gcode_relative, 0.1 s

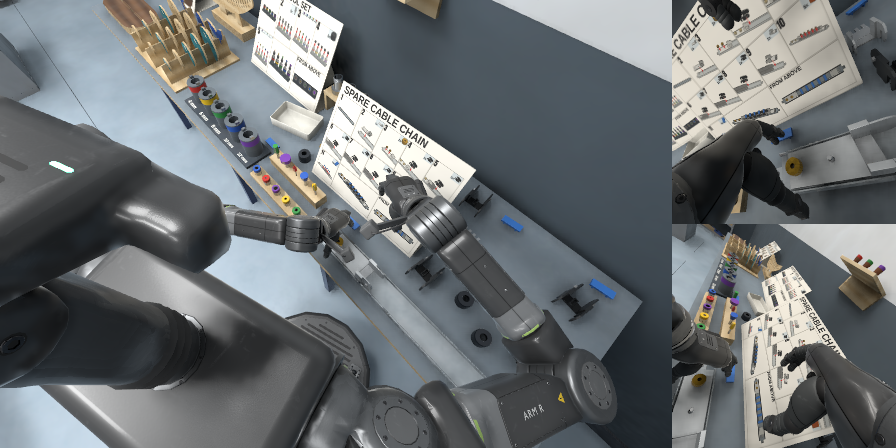R 410 -79 208, 14 11 -98, 76 63 17, 76, tips 15 1 124, 24 92 126, 7 92 125, -10 41 66, -22 39 60. L 353 31 47, 0 0 -100, -100 7 0, 96, tips 15 11 123, 23 -104 125, 6 -99 126, -10 -40 66, -21 -39 59. Base. Camera 48 -163 817, 39 25 -88, 49 -87 -3

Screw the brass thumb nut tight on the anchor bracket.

T1 G91 G1 X0.0 Y0.0 Z0.0 A0.0 B0.0 C0.0 S76.6
